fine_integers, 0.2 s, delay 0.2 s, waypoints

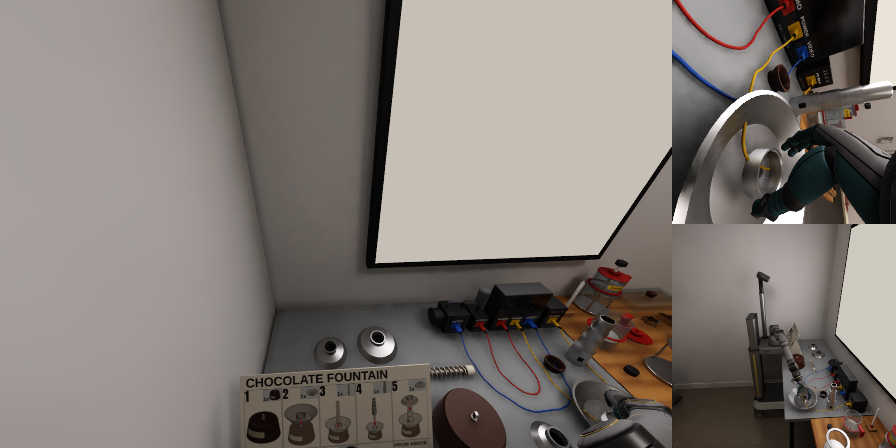R 267 -627 37, -21 -41 -89, 89 -45 0, 68, tips 13 0 105, 18 80 106, 3 81 105. Base. Camera 30 152 784, 88 -5 -47, -6 -100 0
26683,-62655,3670,24134,14868,-5836,6822,1297,-28,10471,1766,7991,10572,349,8117,10521,0,0,0

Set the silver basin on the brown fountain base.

26627,-62830,2416,24255,14816,-5806,6833,1293,-165,10430,1772,7970,10589,342,8117,10523,61,21,2
